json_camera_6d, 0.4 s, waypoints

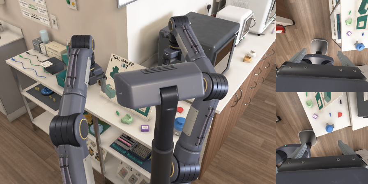R 168 -97 1141, 1 79 61, 80 -38 47, 110. L -192 11 1002, 1 79 61, 80 -38 47, 110. Base. Camera 1937, -1 -79 -62
{"right": {"position": [0.168, -0.097, 1.141], "rotation": [-0.604, -0.486, 0.631, 0.797, -0.376, 0.473], "gripper": 0.110}, "left": {"position": [-0.192, 0.011, 1.002], "rotation": [-0.604, -0.486, 0.631, 0.797, -0.377, 0.473], "gripper": 0.110}, "base": [0.000, 0.000, 0.000]}

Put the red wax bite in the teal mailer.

{"right": {"position": [0.169, -0.097, 1.141], "rotation": [-0.604, -0.487, 0.630, 0.797, -0.376, 0.473], "gripper": 0.110}, "left": {"position": [-0.191, 0.011, 1.001], "rotation": [-0.604, -0.487, 0.630, 0.797, -0.376, 0.473], "gripper": 0.110}, "base": [0.024, 0.017, -0.010]}
